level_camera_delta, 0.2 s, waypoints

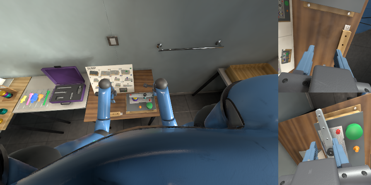R 125 700 369, -3 97 25, -4 25 -97, 37. L -218 734 327, 0 100 0, 8 0 -100, 49. Base. Camera 905, 0 89 47, 100 0 0

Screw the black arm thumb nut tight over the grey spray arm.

R531485495513500500500 L500500500 B500500500
